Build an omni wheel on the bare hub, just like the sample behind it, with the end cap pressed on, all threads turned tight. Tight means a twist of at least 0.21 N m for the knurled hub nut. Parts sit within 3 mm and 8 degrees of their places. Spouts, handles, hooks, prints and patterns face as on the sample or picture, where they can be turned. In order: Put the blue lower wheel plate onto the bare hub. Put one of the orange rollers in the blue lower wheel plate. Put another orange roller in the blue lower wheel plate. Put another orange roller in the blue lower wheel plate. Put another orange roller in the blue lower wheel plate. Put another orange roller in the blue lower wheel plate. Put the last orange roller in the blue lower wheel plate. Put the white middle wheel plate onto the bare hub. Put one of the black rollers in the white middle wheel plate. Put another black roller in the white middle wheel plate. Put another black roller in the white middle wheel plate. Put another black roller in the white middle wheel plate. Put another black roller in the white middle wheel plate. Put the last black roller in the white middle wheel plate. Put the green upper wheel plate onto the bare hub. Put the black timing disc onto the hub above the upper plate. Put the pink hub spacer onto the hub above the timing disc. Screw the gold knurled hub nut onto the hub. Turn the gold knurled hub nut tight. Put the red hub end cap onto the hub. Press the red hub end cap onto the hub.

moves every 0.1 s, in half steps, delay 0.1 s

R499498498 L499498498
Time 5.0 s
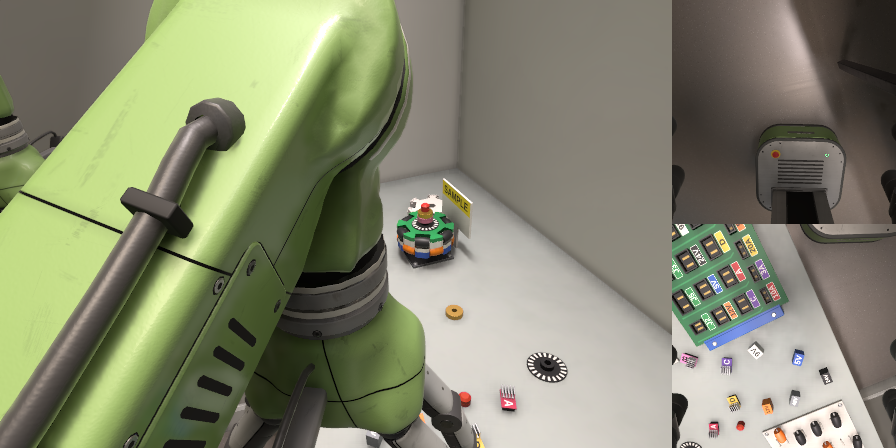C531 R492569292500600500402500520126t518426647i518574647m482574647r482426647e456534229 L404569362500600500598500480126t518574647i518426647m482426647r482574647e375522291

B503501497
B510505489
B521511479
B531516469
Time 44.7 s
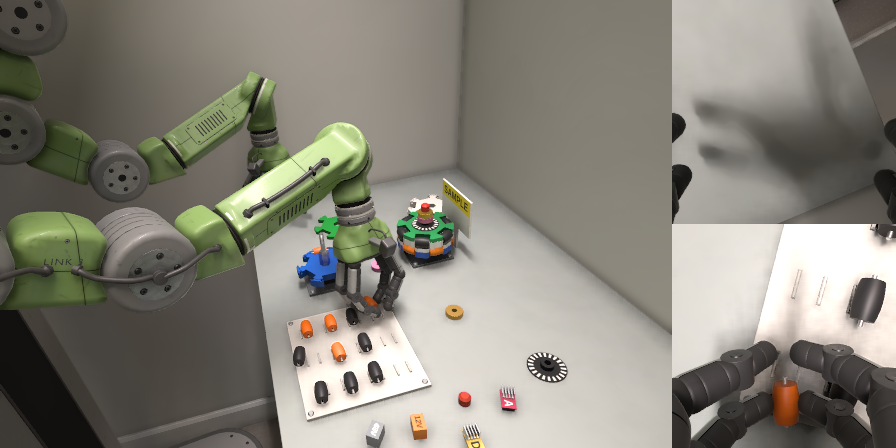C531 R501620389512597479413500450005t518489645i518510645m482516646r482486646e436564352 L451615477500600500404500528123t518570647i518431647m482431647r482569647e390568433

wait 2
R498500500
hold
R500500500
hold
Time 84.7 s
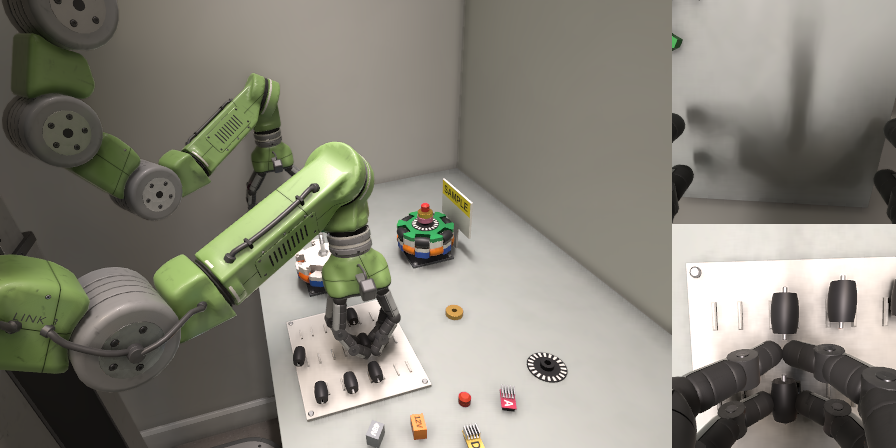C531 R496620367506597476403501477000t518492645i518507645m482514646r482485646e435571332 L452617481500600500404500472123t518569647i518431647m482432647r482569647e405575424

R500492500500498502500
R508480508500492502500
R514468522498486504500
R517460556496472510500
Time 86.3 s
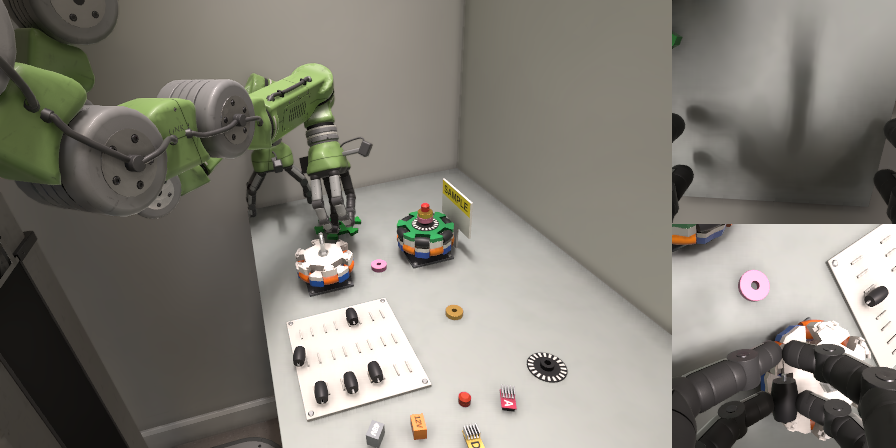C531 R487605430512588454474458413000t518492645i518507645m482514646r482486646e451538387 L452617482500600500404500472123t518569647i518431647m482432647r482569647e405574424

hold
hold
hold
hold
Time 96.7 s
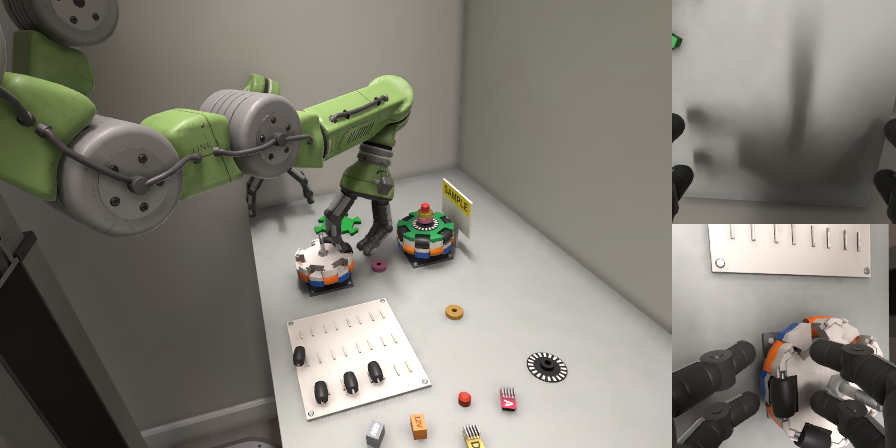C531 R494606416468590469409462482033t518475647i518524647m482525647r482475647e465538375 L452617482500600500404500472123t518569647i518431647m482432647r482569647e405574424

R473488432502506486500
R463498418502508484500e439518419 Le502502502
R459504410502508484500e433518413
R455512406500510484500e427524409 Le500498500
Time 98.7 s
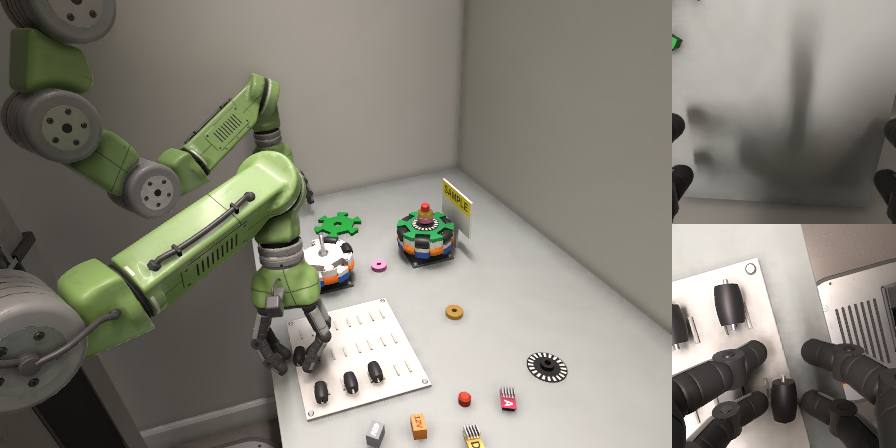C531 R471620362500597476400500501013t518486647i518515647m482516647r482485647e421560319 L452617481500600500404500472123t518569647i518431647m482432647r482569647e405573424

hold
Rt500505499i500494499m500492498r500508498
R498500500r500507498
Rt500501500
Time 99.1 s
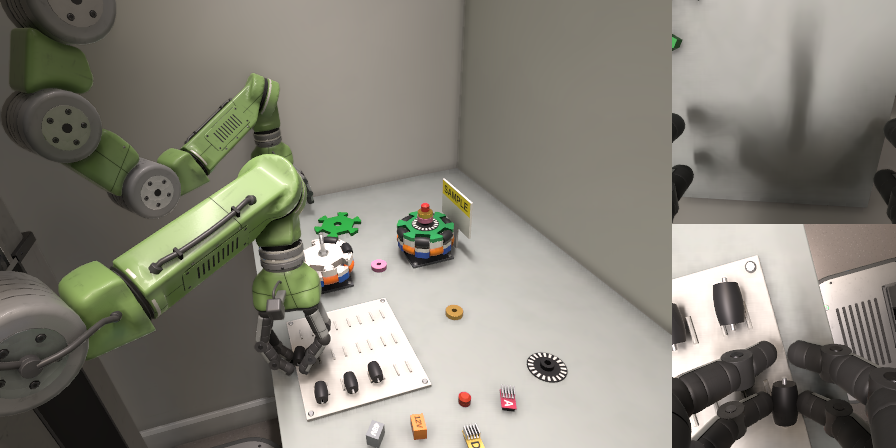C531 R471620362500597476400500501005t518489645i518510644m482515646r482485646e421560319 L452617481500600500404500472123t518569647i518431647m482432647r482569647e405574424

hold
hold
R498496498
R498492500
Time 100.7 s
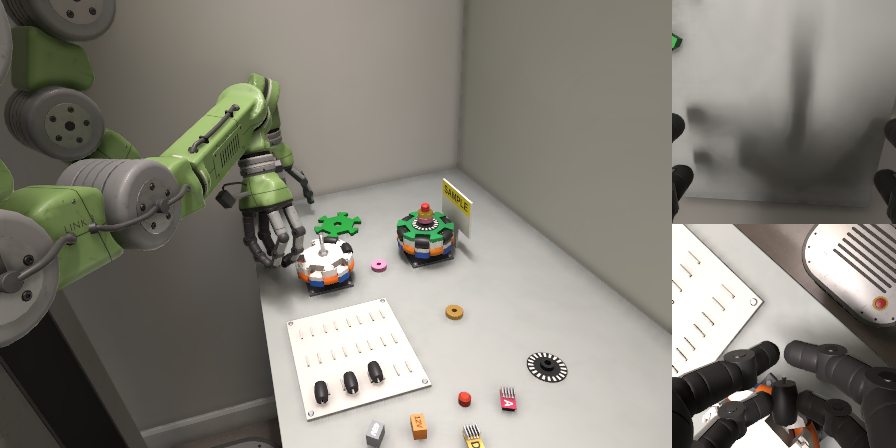C531 R462605412511591460424534556002t518490645i518508645m482515647r482485646e436544366 L452617482500600500404500472123t518569647i518431647m482432647r482569647e405574424

R527500566496526490500e527480588 Le500496500
R526510528498516494500e520496544
R520512502500508498500e512510514 Le500496500
hold
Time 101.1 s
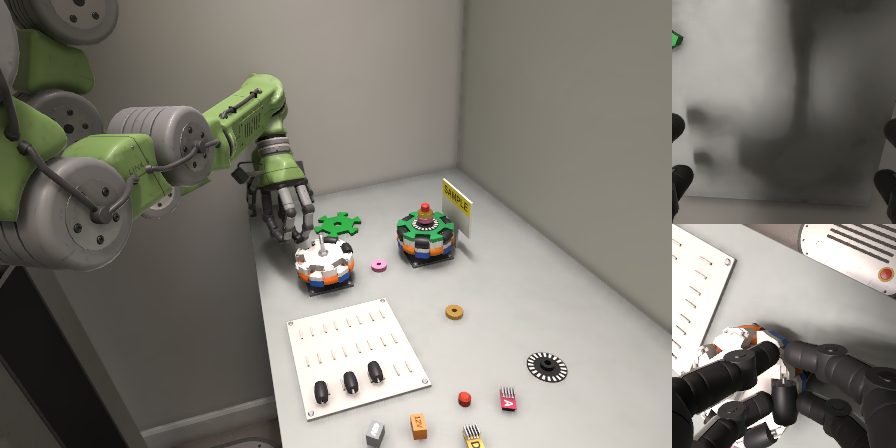C531 R467606424510588454437541565002t518490645i518508645m482515647r482485646e440542379 L452617482500600500404500472123t518569647i518431647m482432647r482569647e405574424

R502500496
hold
hold
hold
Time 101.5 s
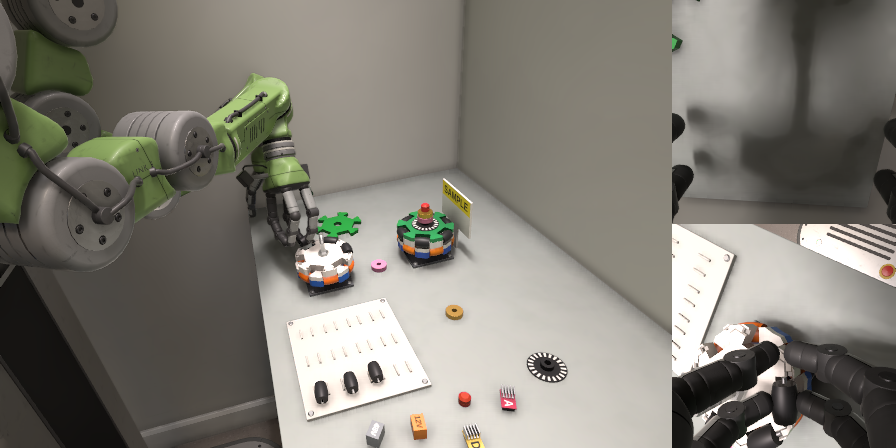C531 R468606424510588454437541566002t518490645i518508645m482515647r482485646e440543378 L452617481500600500404500472123t518569647i518431647m482432647r482569647e405574424

hold
hold
R498504494
R498508494
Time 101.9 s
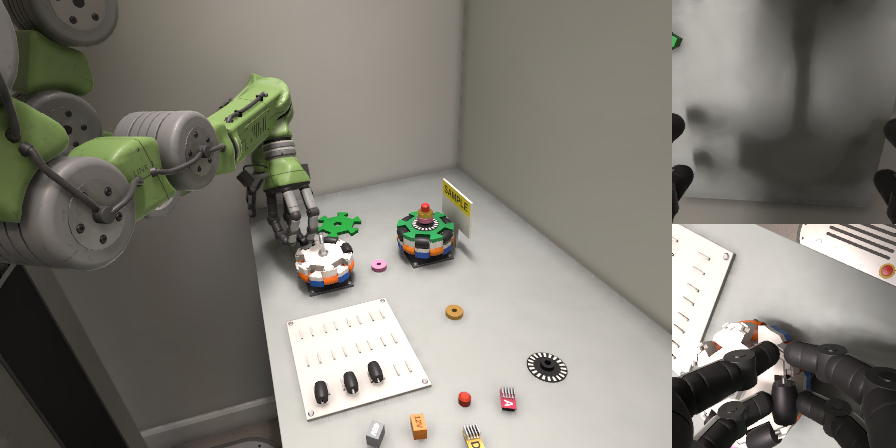C531 R468607424510589455437541566002t518490645i518508645m482515647r482485646e440543378 L452617482500600500404500472123t518569647i518431647m482432647r482569647e405574424

R498510496
R500510498
hold
hold
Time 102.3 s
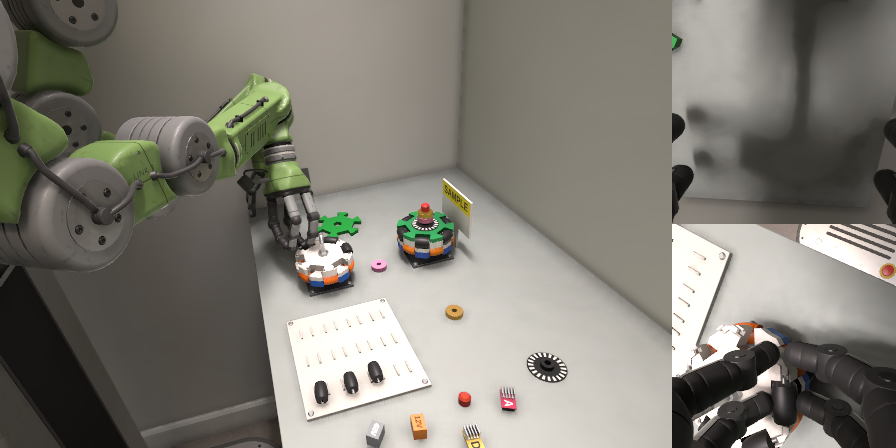C531 R468609423510588454437541566002t518490645i518508645m482515647r482485646e440545378 L452617482500600500404500472123t518569647i518431647m482432647r482569647e405574424

hold
hold
R498500498t500499500i500502500m500494498r500506498
R498502498t500493501i500507501m500500499r500499499
Rt500488502i500514502m500507500r500493500
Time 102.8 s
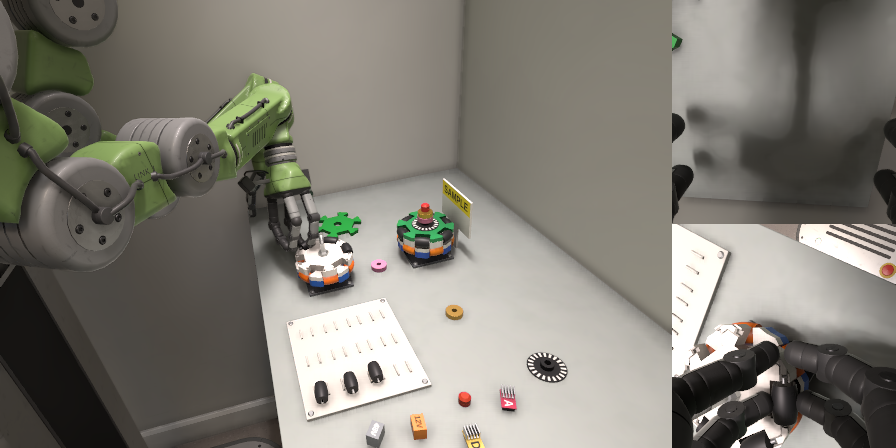C531 R468609423510589455437541566003t518490645i518509645m482515647r482485646e440545378 L452617481500600500404500472123t518569647i518431647m482432647r482569647e405574424

Rt500487501i500515502m500509500r500491500
R498496498m500509500r500491500
R496492498t500496500m500505500r500495500
R488486496502496500500i500502500
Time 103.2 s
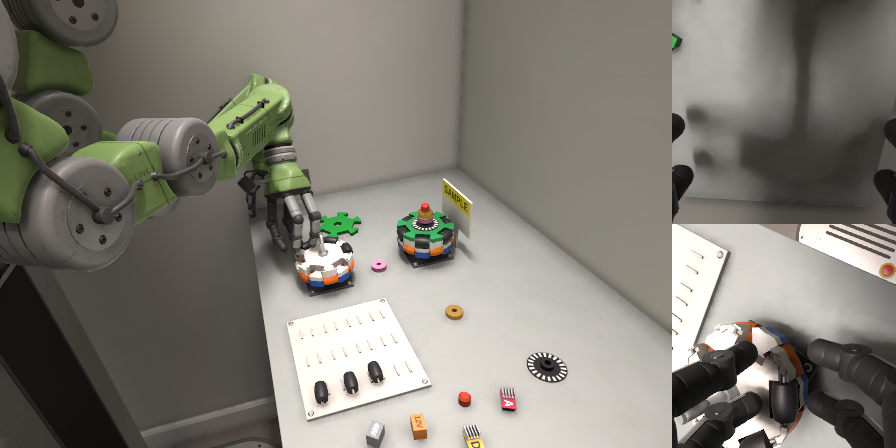C531 R467609424510589455437541566032t518476646i518524647m482524646r482476646e440544378 L452617482500600500404500472123t518569647i518431647m482432647r482569647e405574424

R480480488506490500500
R480484462512482498500
R483492434516474500500
R489498418518470500500
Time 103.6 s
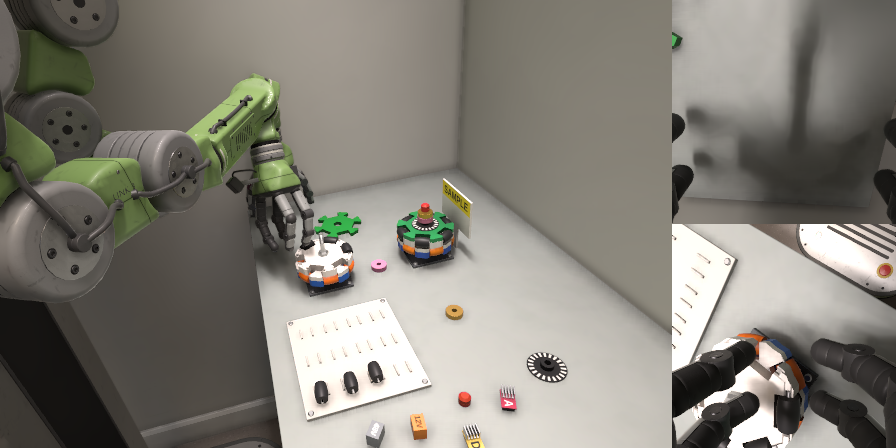C531 R464606417515592464429535560033t518476646i518524647m482524646r482475646e435548364 L452617482500600500404500472123t518569647i518431647m482432647r482569647e405574424

R497502412518468502500
R503504406518466504500
R507508400520462504500
R511510392522460506500
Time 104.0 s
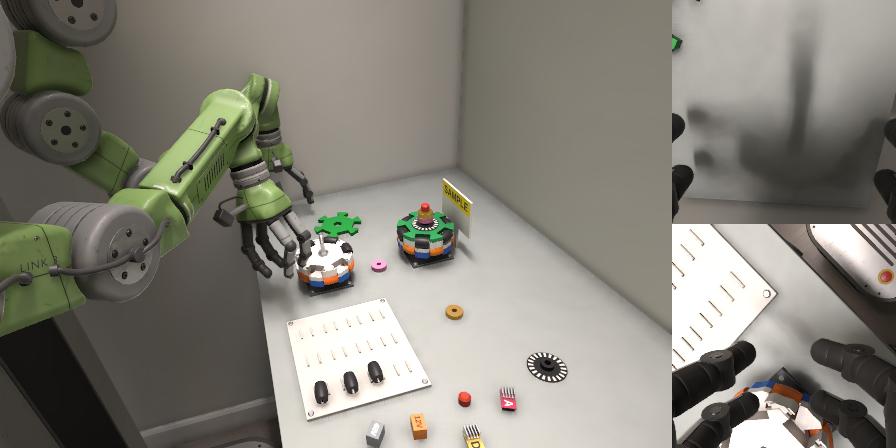C531 R464607397520597484414525544033t518476646i518524647m482524646r482475646e428556334 L452617481500600500404500472123t518569647i518431647m482432647r482569647e405574424

R517512388522458508500
R519512388522458510500
R523514390520458512500
R527516394520460512500
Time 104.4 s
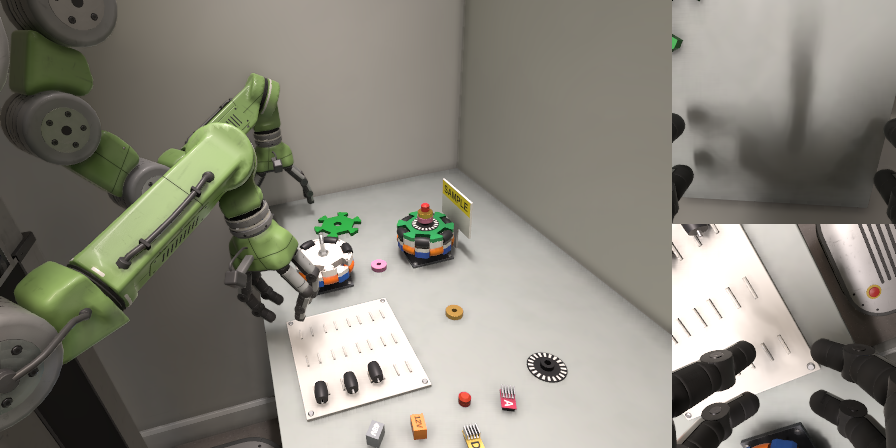C531 R469610373513599507402512517033t518476646i518524647m482524646r482475646e413558309 L452616481500600500404500472123t518569647i518431647m482432647r482569647e405574424

R531518404518460512500
R537520412516462512500
R539520436512470510500
R534516466508480508500
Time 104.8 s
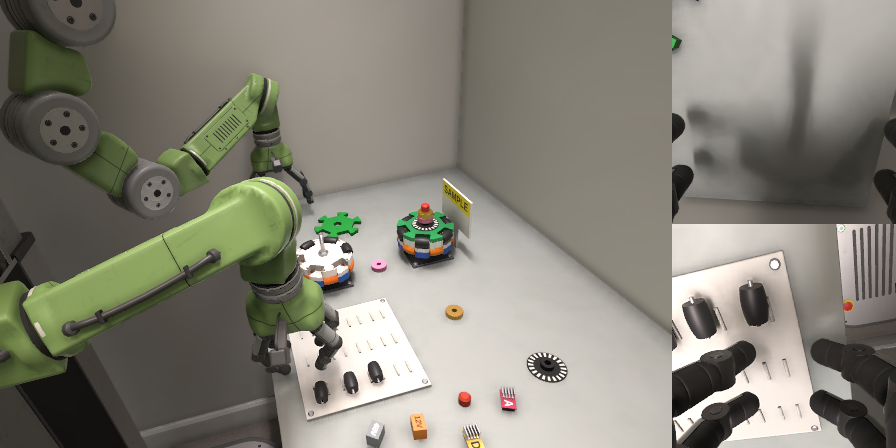C531 R476614356500597523400502492033t518476646i518524647m482524646r482475646e403557316 L452617481500600500404500472123t518569647i518431647m482432647r482569647e405574424

R522510486502490504500
hold
hold
R498498498500500500500
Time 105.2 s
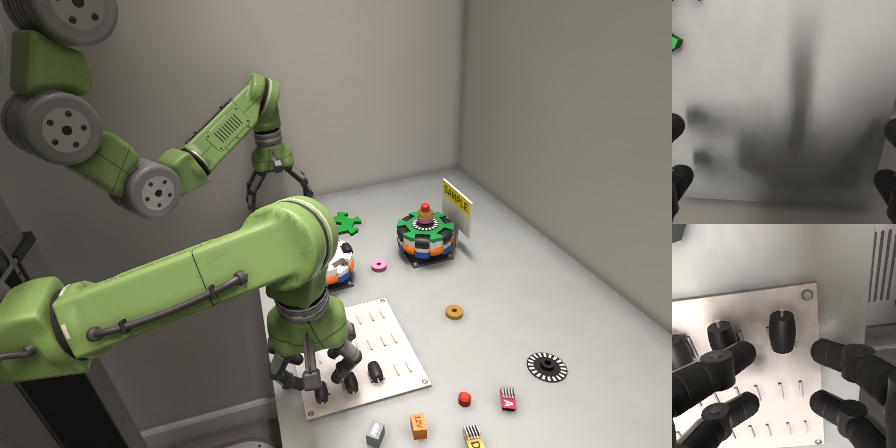C531 R479615354497597524401500487033t518476646i518524647m482524646r482475646e406557318 L452617481500600500404500472123t518569647i518431647m482432647r482569647e405574424

hold
hold
hold
hold
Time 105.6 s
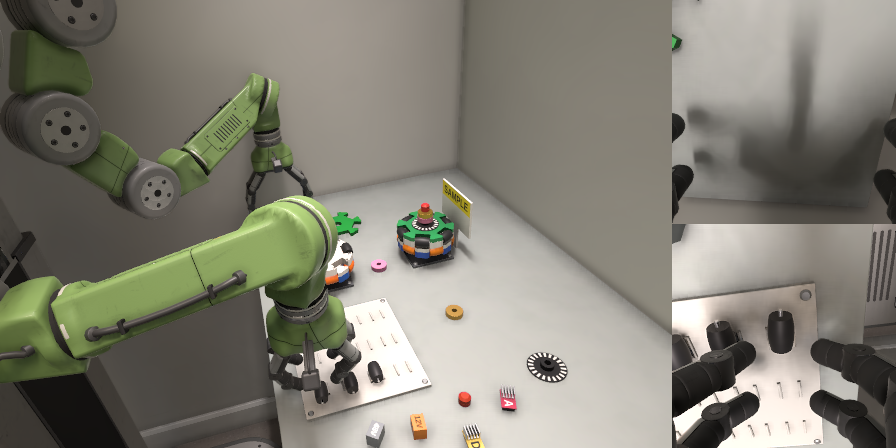C531 R478615354497597524401500487033t518476646i518524647m482524646r482475646e406557318 L452617481500600500404500472123t518569647i518431647m482432647r482569647e405574424

hold
R498500500
hold
R500500500
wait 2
R500514498t500505500i500495500m500496500r500504500
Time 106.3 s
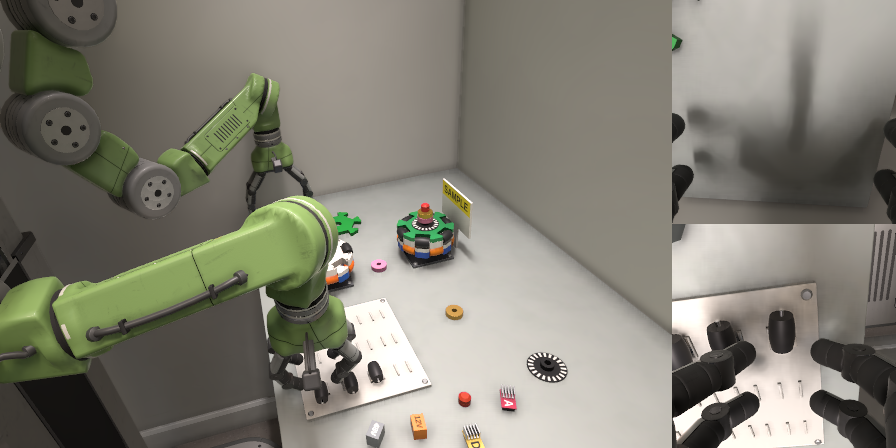C531 R479615354497597524401500487033t518476646i518524647m482524646r482475646e406557318 L452617481500600500404500472123t518569647i518431647m482432647r482569647e405574424

R502526498t500510500i500489500m500490500r500510500e502524500 Le500498500
R500522498t500512500i500488500m500489500r500511500e502526500 Le500496500
R500512500t500502500i500499500m500496500r500505500e500516500 Le500496500
R500504500t500504499i500494498m500494498r500506498e500504500
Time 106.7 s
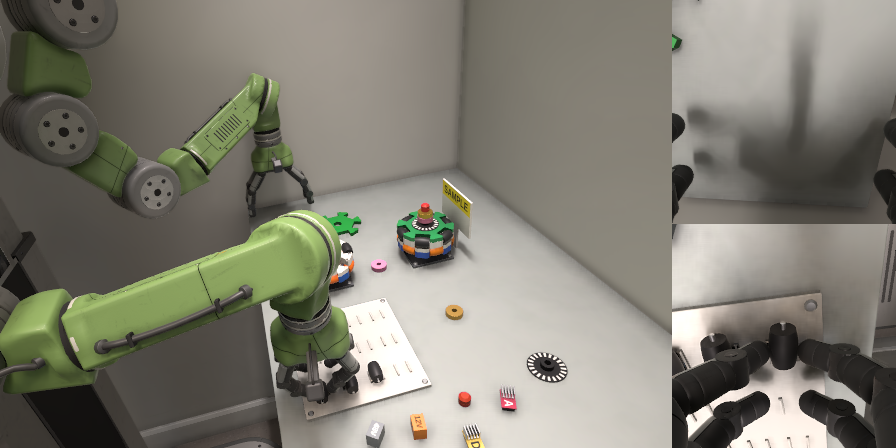C531 R479619354497597524401500487014t518485647i518516647m482516647r482484646e407561319 L452617481500600500404500472123t518569647i518431647m482432647r482569647e405573424

Ri500493497m500495498e500502500
Rt500505498r500505498
Rm500497499
hold
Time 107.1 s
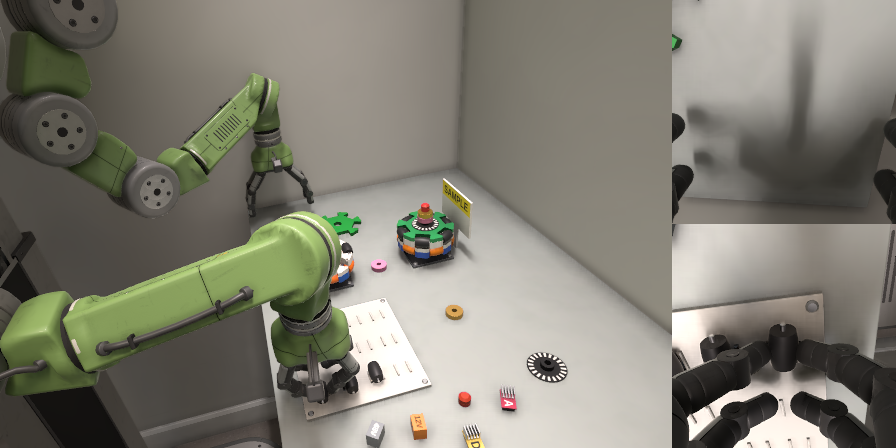C531 R479620354497597524401500487014t518485646i518515646m482511645r482489644e407562319 L452617481500600500404500472123t518569647i518431647m482432647r482569647e405573424

Rt500504499
Rm500499500
hold
hold
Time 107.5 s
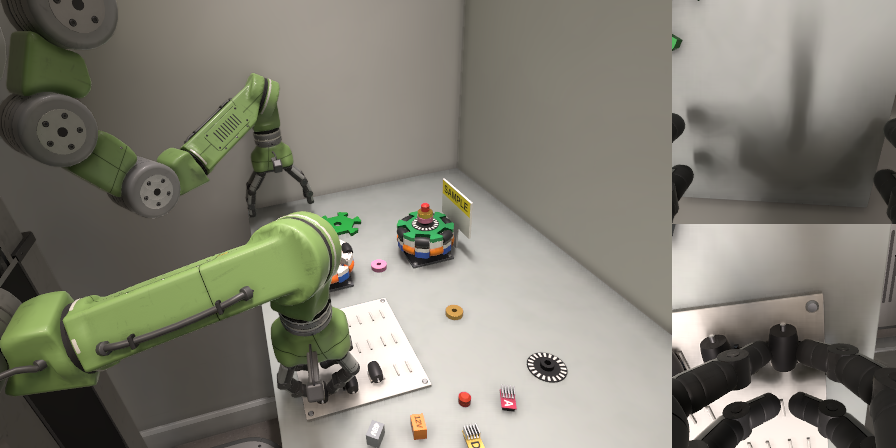C531 R479620354497597524401500487014t518485646i518515646m482510644r482490644e407562319 L452617481500600500404500472123t518569647i518431647m482432647r482569647e405573424

R498498498
R498492500
R498480508500500498500
R494468520500500494500
R484464550502498490500
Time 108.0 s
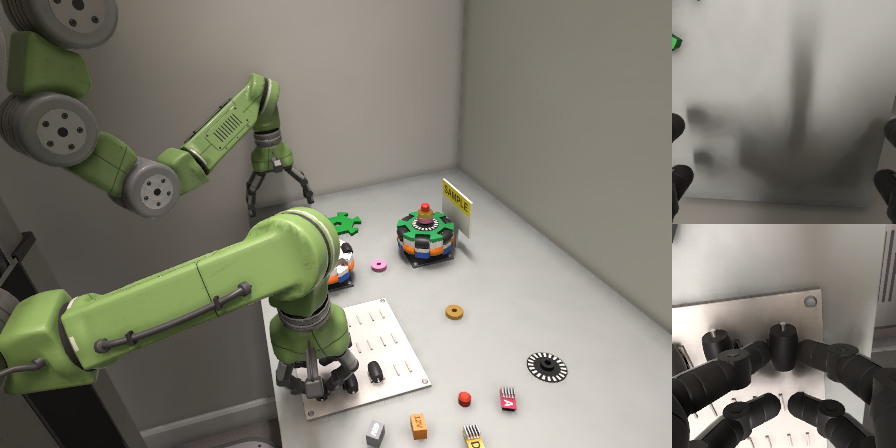C531 R479617355498597524401501487014t518485646i518515646m482510644r482490644e406561317 L452617481500600500404500472123t518569647i518431647m482432647r482569647e405573424

R477466582504496484500
R473470600504494480500
R473472608504494480500
R471476610506494480500
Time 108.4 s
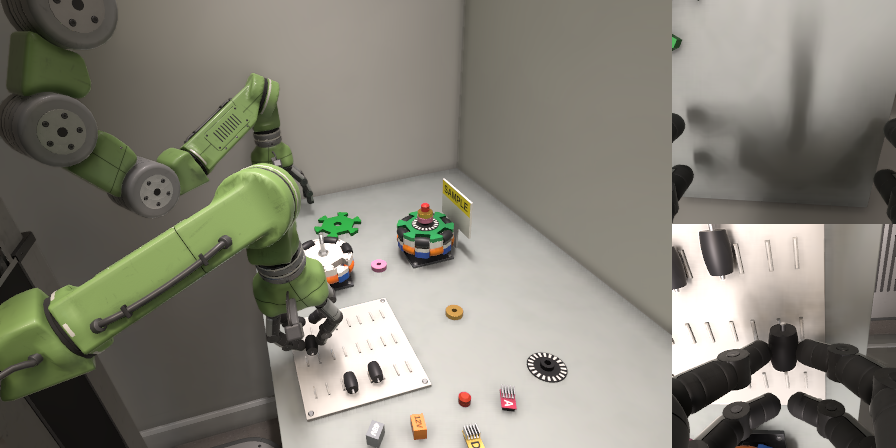C531 R475610371508597525402512484014t518485646i518515646m482510644r482490644e408562311 L452617481500600500404500472123t518569647i518431647m482432647r482569647e405573424

R471478612506494480500
R473480614506494480500
R473482614506494480500
R475488608506494482500
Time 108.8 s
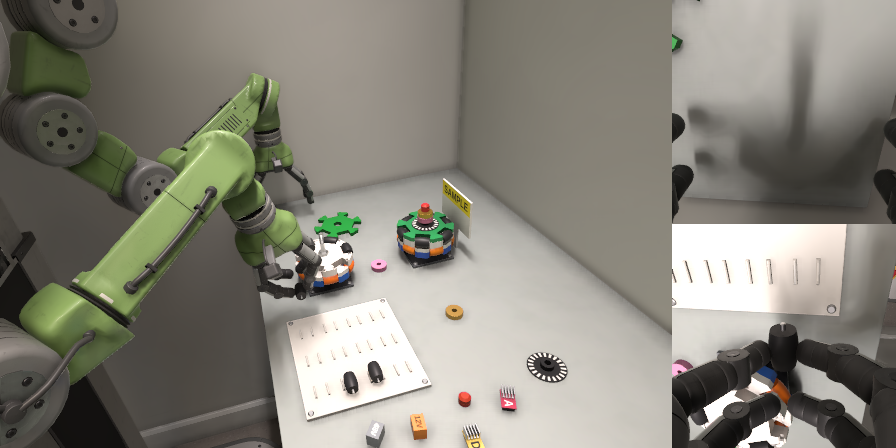C531 R469605398523593528406530480014t518485646i518515646m482510644r482490644e421566316 L452617481500600500404500472123t518569647i518431647m482432647r482569647e405573424

R479496598506494482500
R491506570506496488500
R500514538504498494500
R502512514
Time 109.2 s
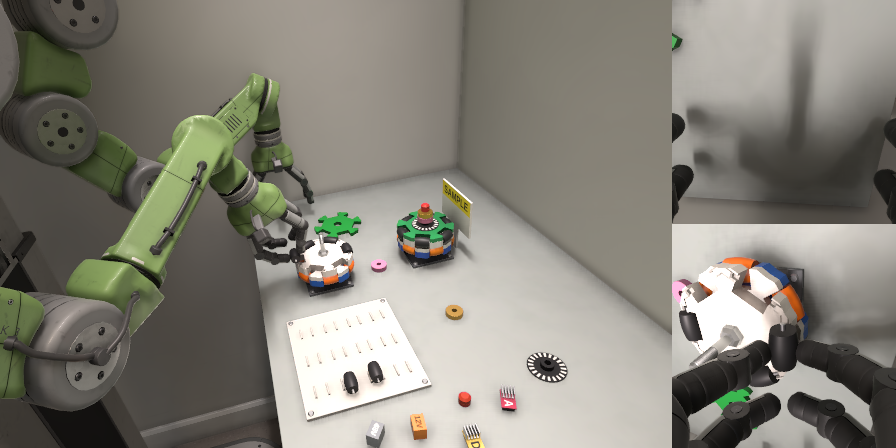C531 R466605417532589532411540479014t518485646i518515646m482510644r482490644e425569325 L452617482500600500404500472123t518569647i518431647m482432647r482569647e405573424

Rt500505498
R500500498
R500500498
hold
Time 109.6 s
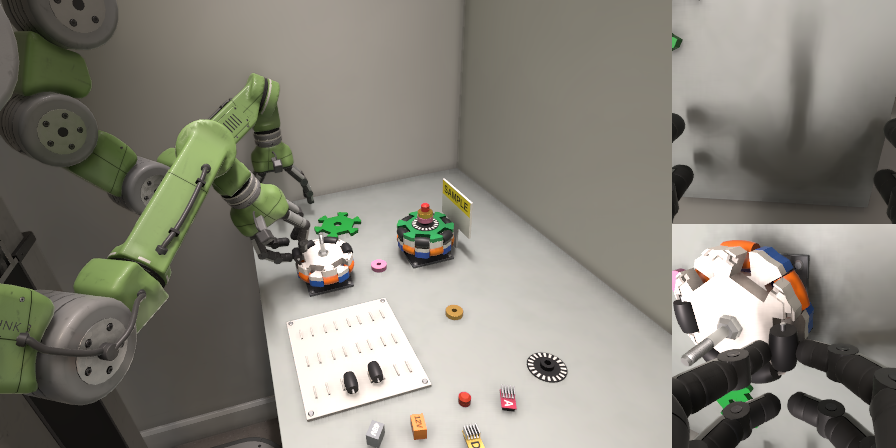C531 R466606418533589533411541478014t518486646i518515646m482510644r482490644e425569325 L452617481500600500404500472123t518569647i518431647m482432647r482569647e405573424

R500504500
R502508500
R500510500
R500510500
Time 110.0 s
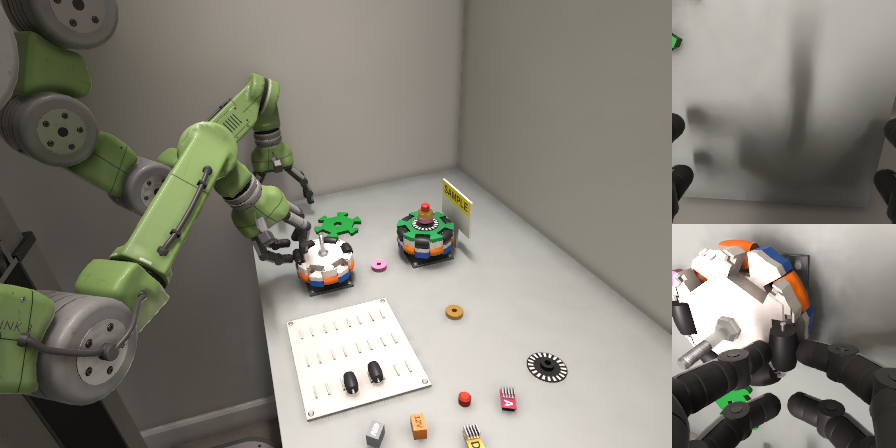C531 R466608418533589532411540478014t518486646i518515646m482510644r482490644e425569326 L452617481500600500404500472123t518569647i518431647m482432647r482569647e405573424

hold
hold
hold
R498500498
Rt500504499i500495499
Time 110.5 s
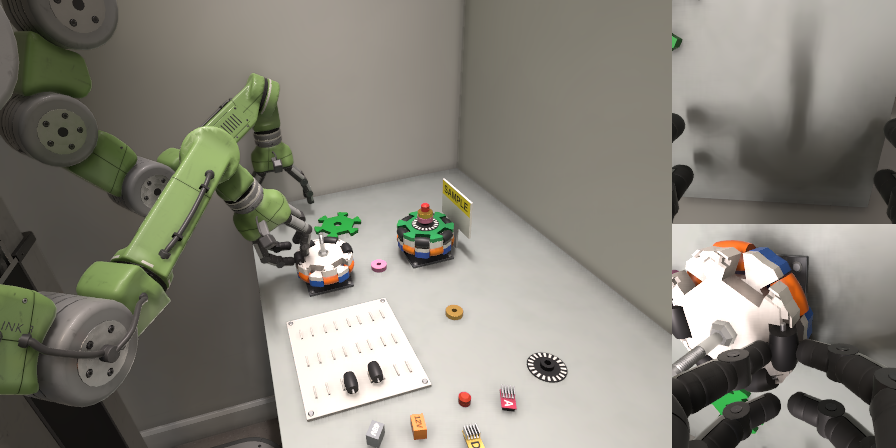C531 R467609418533589533411541478014t518486646i518515646m482510644r482490644e425570325 L452617481500600500404500472123t518569647i518431647m482432647r482569647e405573424

Rt500501500i500498500
R498500498t500499500i500501500m500501500r500499500
Rt500498500m500502500r500498500
Ri500502499m500503500r500497500
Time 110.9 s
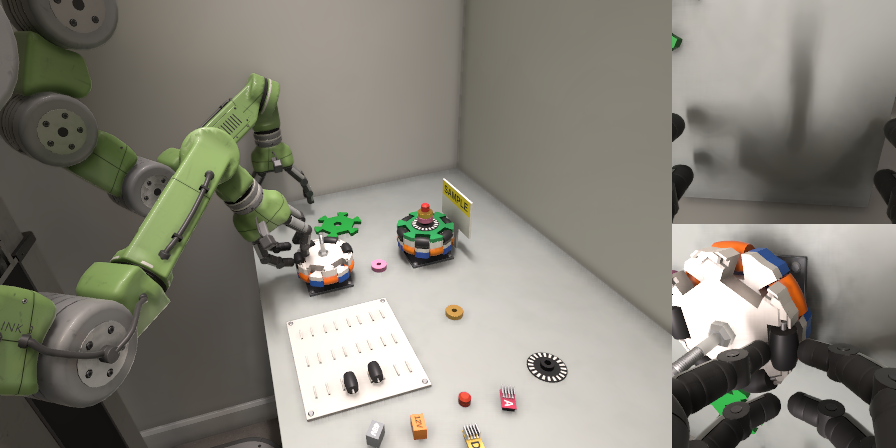C531 R466609418533589533411541478016t518485647i518516647m482510644r482489644e425570325 L452617481500600500404500472123t518569647i518431647m482432647r482569647e405573424

R498498498t500498499i500503499m500503500r500497500
R498494494t500494500i500506500m500508501r500493501
R498484484500500502500t500492500i500507500m500510501r500491501
R500478470498500504500i500505501m500510502r500491502
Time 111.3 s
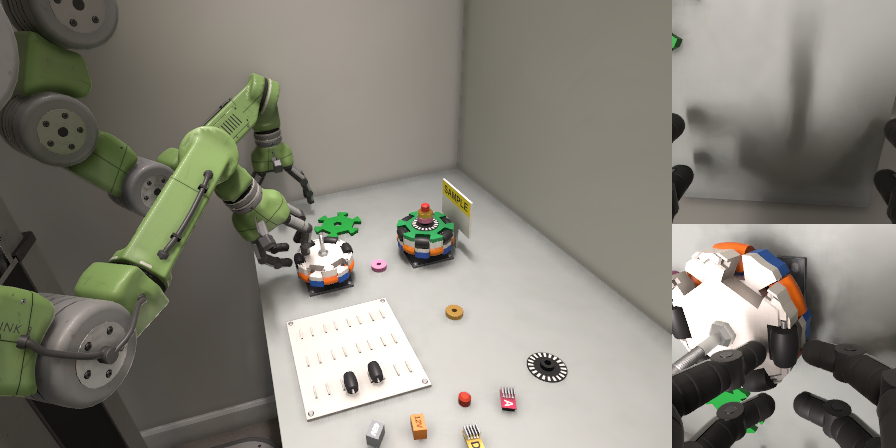C531 R466608417532589533411540478026t518479646i518521646m482517645r482483645e425569324 L452617482500600500404500472123t518569647i518431647m482432647r482569647e405573424

R511484442498502510500
R527494416496502516500m500504501r500496501
R537502402496502518500i500501500
R541506396494502518500
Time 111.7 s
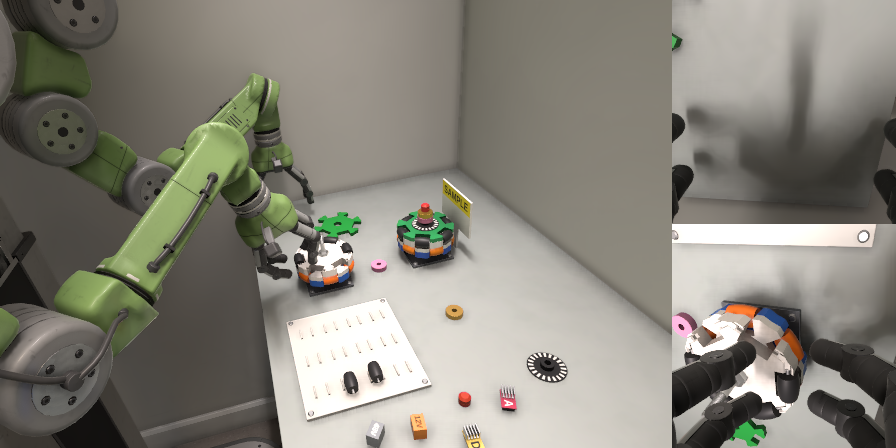C531 R470606403524592531408532479032t518476646i518524647m482523646r482477646e422568318 L452617481500600500404500472123t518569647i518431647m482432647r482569647e405573424

R541510394494502520500m500501500
R543512396494504520500e472496502
R543516396494504518500e482504516
R543520398494502518500e494506526
